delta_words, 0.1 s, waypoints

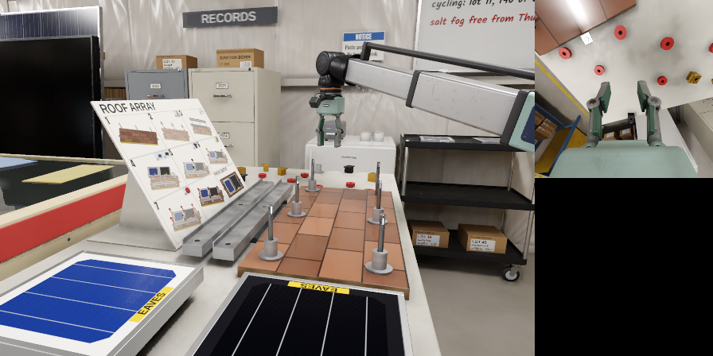R 187 142 1127, 0 100 -1, -82 0 57, 44. Base. Camera 1157, 0 22 98, 100 0 0

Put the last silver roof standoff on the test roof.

R left 2 down 10 away 71 tipaway 0 B500500500
